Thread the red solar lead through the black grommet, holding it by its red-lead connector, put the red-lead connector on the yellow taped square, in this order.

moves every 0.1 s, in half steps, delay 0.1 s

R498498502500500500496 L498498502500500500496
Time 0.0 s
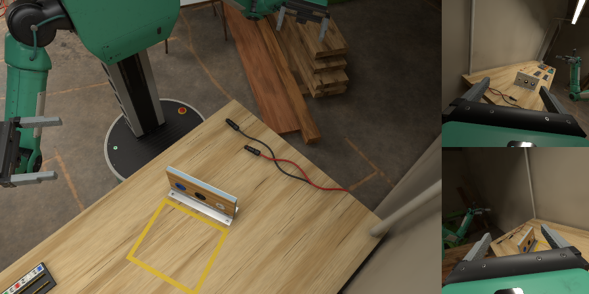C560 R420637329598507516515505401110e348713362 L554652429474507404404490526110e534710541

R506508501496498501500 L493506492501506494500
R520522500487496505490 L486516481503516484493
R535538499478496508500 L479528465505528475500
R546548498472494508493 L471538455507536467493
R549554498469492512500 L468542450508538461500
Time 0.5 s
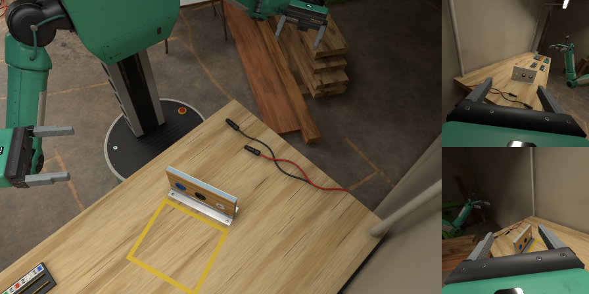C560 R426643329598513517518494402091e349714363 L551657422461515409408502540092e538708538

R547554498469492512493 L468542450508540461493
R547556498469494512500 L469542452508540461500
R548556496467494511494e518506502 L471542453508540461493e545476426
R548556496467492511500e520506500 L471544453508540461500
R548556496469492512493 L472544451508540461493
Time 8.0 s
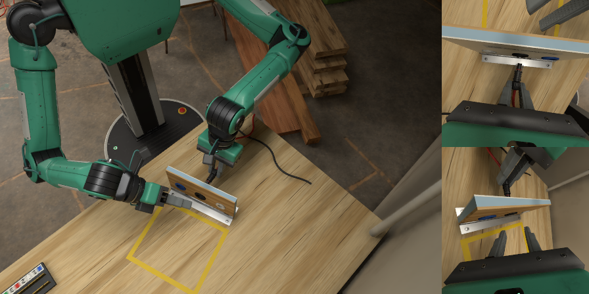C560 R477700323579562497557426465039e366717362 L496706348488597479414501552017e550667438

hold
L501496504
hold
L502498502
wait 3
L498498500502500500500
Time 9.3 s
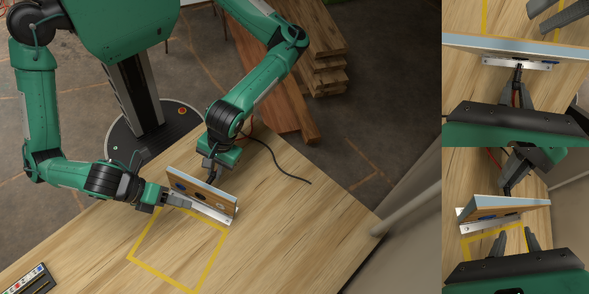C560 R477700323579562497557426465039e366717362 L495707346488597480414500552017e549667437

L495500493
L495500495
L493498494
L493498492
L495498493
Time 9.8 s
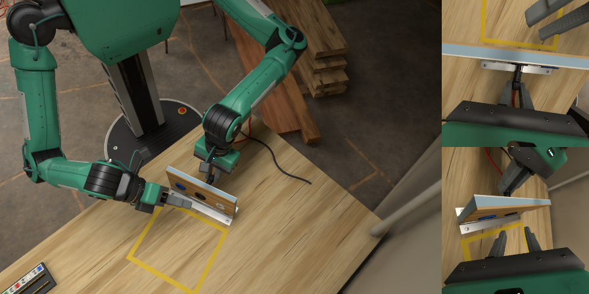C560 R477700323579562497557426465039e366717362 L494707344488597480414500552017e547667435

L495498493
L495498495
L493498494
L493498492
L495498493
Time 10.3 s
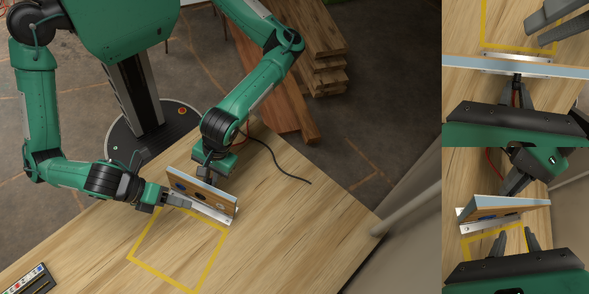C560 R477700323579562497557426465039e366717362 L492707341488597480414500552017e545666432

L495498495
L495498495
L495498493
L493498492
L493498494
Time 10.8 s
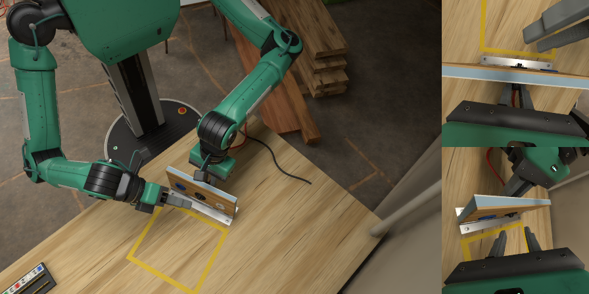C560 R477700323579562497557426465039e366717362 L491707338488597480414500552017e543666430

L495498495
hold
hold
hold
R510504510498500502497
R521512517
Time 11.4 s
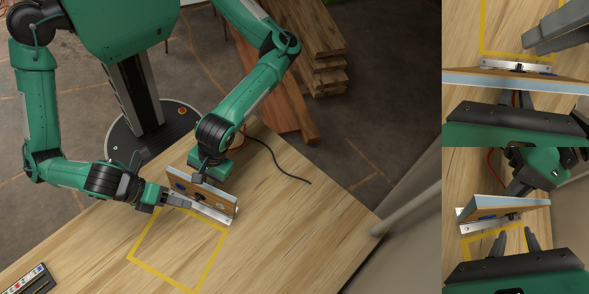C560 R477700323579562497557426465039e366717362 L490707337488597480414500552017e542666429

R526516520500500500496
R525516518500498500494
R519512514
R514508511
R508506510
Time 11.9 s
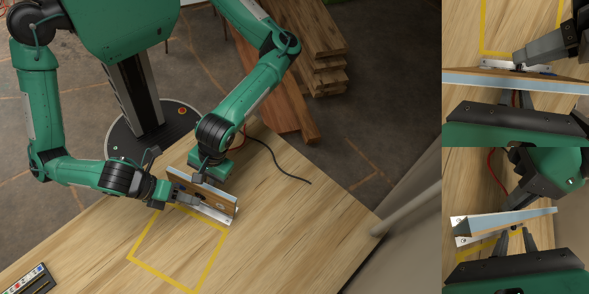C560 R483705327578562497558426466030e369719364 L490707337488597480414500552017e542666429

R505502507 L500496502
hold
R502498502
R500498502500500500469
hold
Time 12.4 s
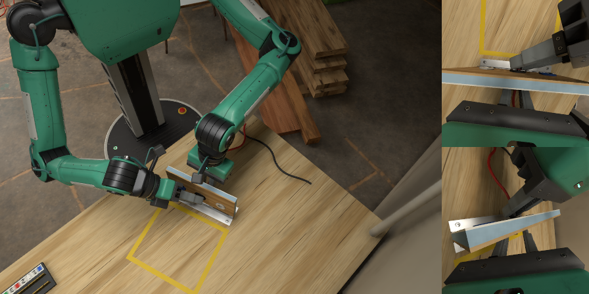C560 R485706328578562497558426466030e370719364 L490707337488597480414500552017e542666429

hold
hold
hold
hold
hold
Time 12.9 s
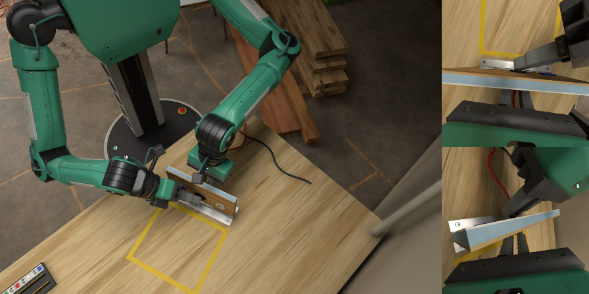C560 R485706328579562497558425466009e370719364 L490707337487597480414500552017e541666429

hold
hold
hold
hold
hold
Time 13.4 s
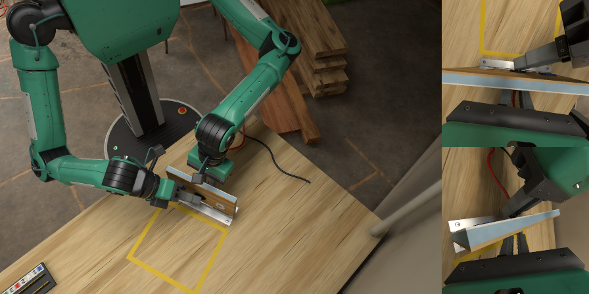C560 R485706328579562497557425466009e370719364 L490707337487597480414500552017e541666429

L500498502500500500524
hold
hold
hold
R500498500 L501494504
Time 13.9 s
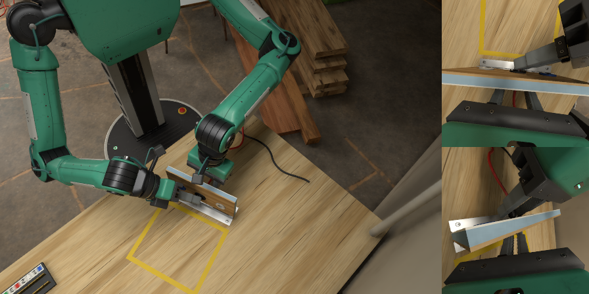C560 R485706328578562497558426466008e370719364 L490707337487597480414499552041e541666428

R496496491 L504478509
R488496479 L507460516
R482496468 L510444521
R479498463502500502500e499488485 L511434525
R478502460507498516500e510476472 L513432527
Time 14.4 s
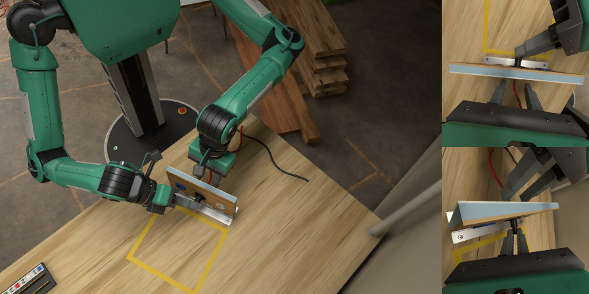C560 R482706323578562497558426466008e368718362 L491700340487597480414500552041e544662430

R477504462514498528500 L514432528
R479504463518498532500 L514434530
R483508464518498532500 L512436529
R483508464518496532500 L511446525
R483510464518496532500 L508460518
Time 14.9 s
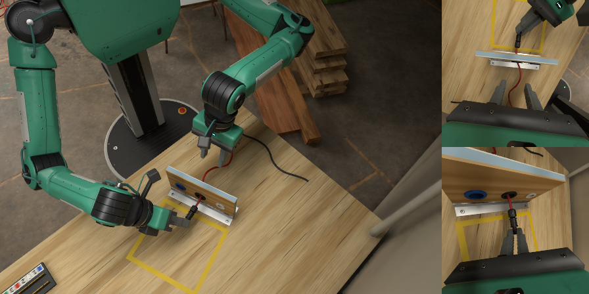C560 R477708312562578508574446459008e373707352 L495681347487597480414500552041e549654433

R483514464518498532500 L504480509
R484520468518498532500e549456472 L501494504
R486524472515496534500e545452471
R487526477516496532500e534442466
R488522481513498525500e525444471
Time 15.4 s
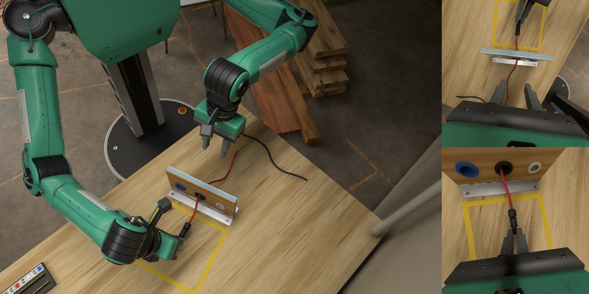C560 R472713302534591524587479456008e384694342 L496676349487597480414499552041e550651434

R489518485510498521500e521454480
R491512492507498516500e519466486
R495508495504500509500e516478491
R498504498501500504500
hold
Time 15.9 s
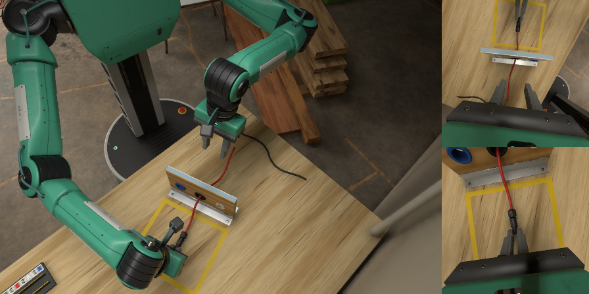C560 R470718298517593534590500456008e388683337 L496676349487597480414499552041e550651434

hold
hold
hold
hold
hold
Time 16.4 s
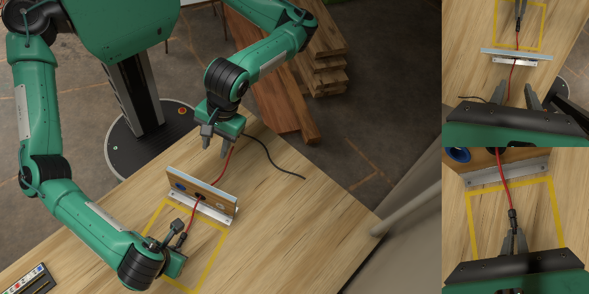C560 R470719298516593534590500456008e389683336 L496676349487597480414499552041e550651434

hold
hold
R500498502498500500514
hold
hold
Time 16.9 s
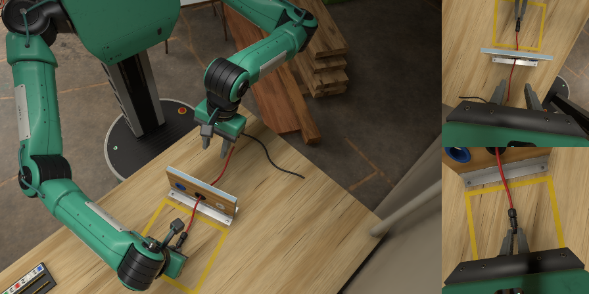C560 R470719298517593534590500456021e388683336 L496677349487597480414499552041e550651434

hold
R500492502500500500504
R498474500e503476488
R497454495500500500506e496458481
R494432490e491438474
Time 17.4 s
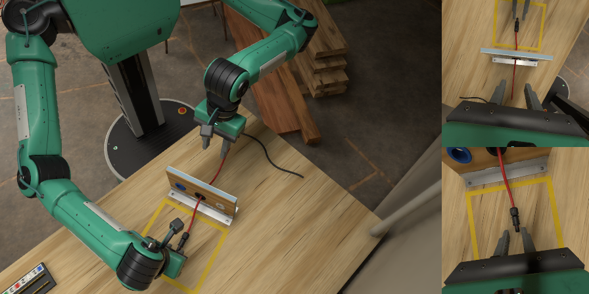C560 R470717297517593534590500456026e388681335 L496677349487597480414499552041e550651434

R492416490500500500505e492428472
R493408492e495424474
R495412497500500500503e502432480
R497426497e505444487
R498446500e504454491
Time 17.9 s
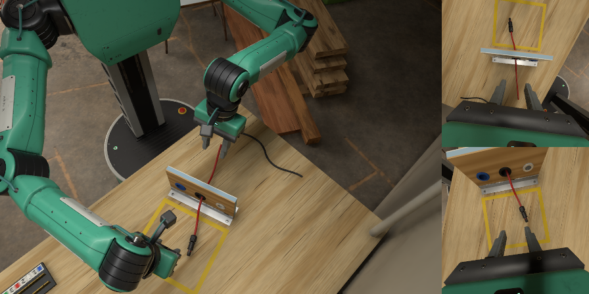C560 R468695294516593533590500456040e384663329 L496676349487597480414499552041e550651434

R500470502
R500488502
hold
hold
hold
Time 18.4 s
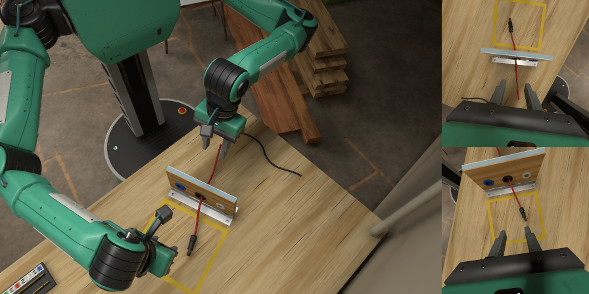C560 R468688294517593533590500456040e384657328 L496677349487597480414499552041e550651434

hold
R501498504
hold
R501498504
hold
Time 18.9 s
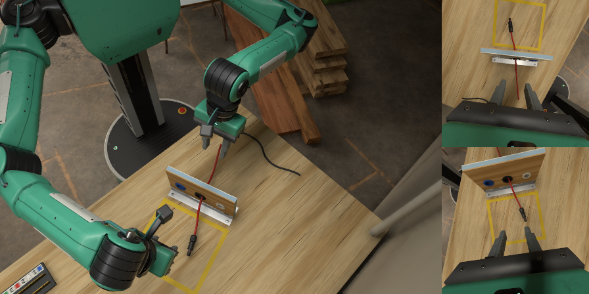C560 R468688294517593533590500456040e384657328 L496676349487597480414499552041e550651434

hold
hold
hold
hold
hold
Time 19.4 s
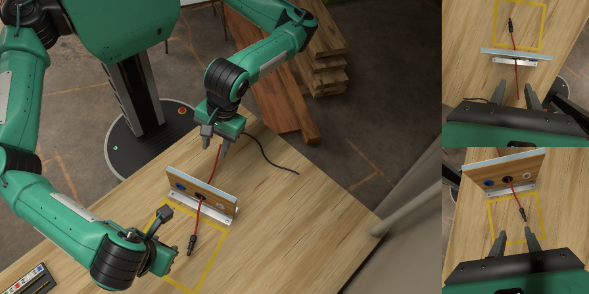C560 R468688294517593533590500456040e384657328 L496676349487597480414499552041e550651434

hold
hold
hold
hold
hold
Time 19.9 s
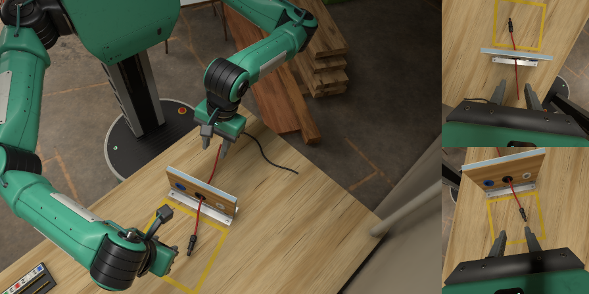C560 R468688294517593533590500456040e384657328 L496676349487597480414499552041e550651434

hold
hold
hold
hold
hold
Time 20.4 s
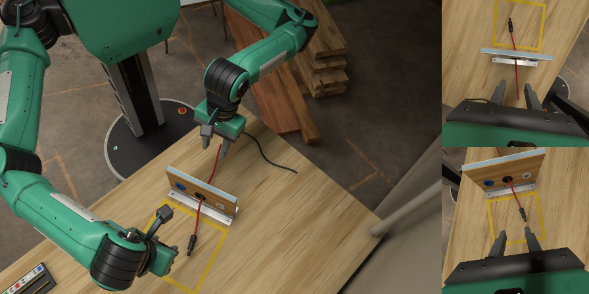C560 R468688294517593533590500456040e384657328 L496676349487597480414499552041e550651434

hold
hold
hold
hold
hold
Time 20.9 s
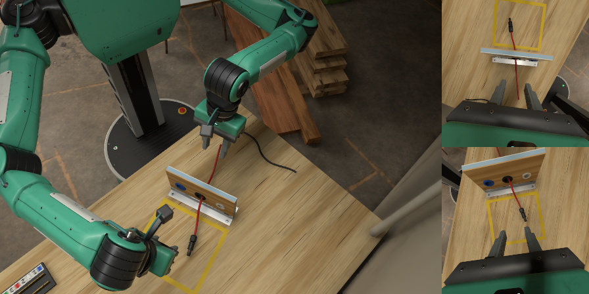C560 R468688294517593533590500456040e384657328 L496676349487597480414499552041e550651434

hold
hold
hold
hold
hold
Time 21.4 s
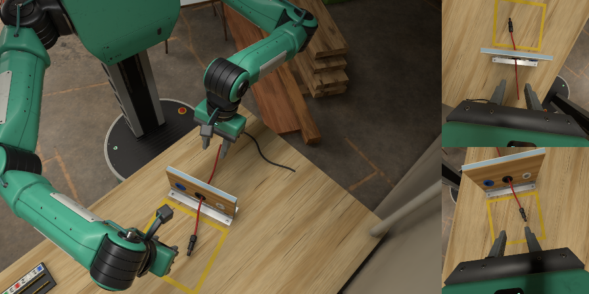C560 R468688294517593533590500456040e384657328 L496676349487597480414499552041e550651434

hold
hold
hold
hold
hold
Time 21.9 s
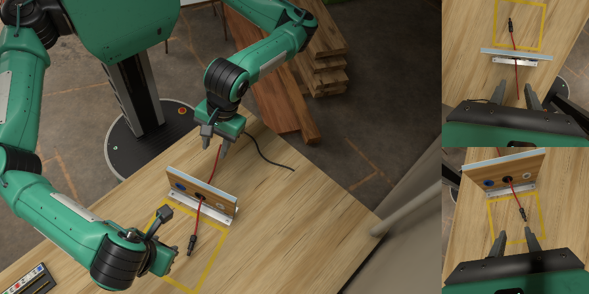C560 R468688294517593533590500456040e384657328 L496676349487597480414499552041e550651434

hold
hold
hold
hold
hold
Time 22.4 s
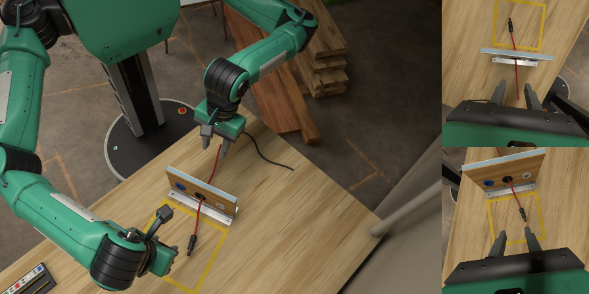C560 R468688294517593533590500456040e384657328 L496676349487597480414499552041e550651434

hold
hold
hold
hold
hold
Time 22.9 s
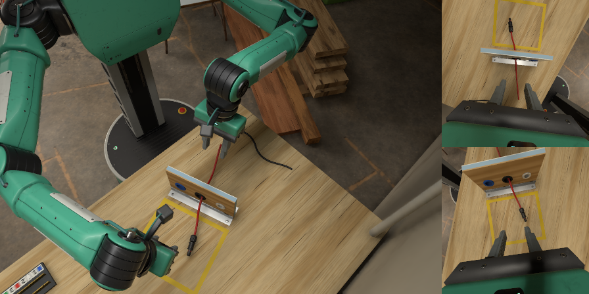C560 R468688294517593533590500456040e384657328 L496676349487597480414499552041e550651434

hold
hold
hold
hold
hold
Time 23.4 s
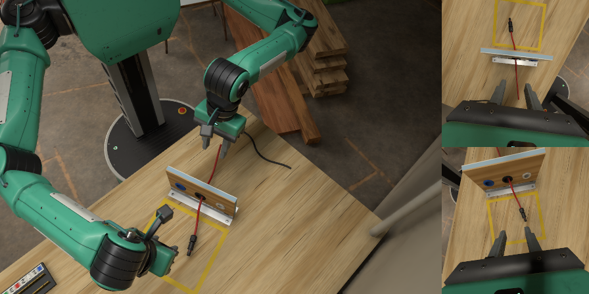C560 R468688294517593533590500456040e384657328 L496676349487597480414499552041e550651434

hold
hold
hold
hold
hold
